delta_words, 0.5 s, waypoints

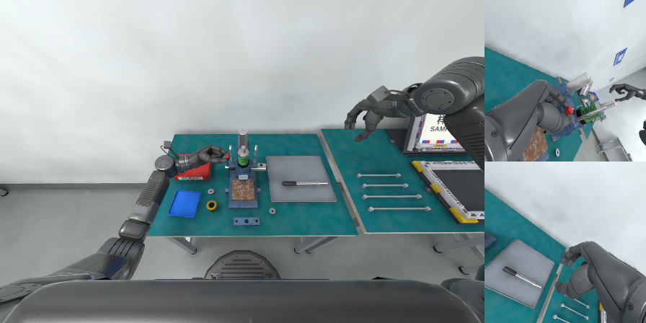R 343 337 374, 0 100 0, -1 0 100, 40, tips 15 19 125, 24 74 126, 6 75 125, -10 40 66, -21 39 60. L -64 482 389, 94 -3 -34, -34 -10 -94, 4, tips 15 -33 124, 16 -60 125, 7 -44 65, -10 -41 58, -22 -41 52. Base. Head 0 52. Camera 1444, 0 79 61, 100 0 0

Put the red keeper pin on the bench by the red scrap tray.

R left 18 down 17 away 1 tipnear 2 cw 2 tipleft 8 open 3t500498500i500502500m500502500r500500500l500500500 L left 12 up 4 away 5 close 4t502483494i502516494m500498498r499497498l500500499 B500500500
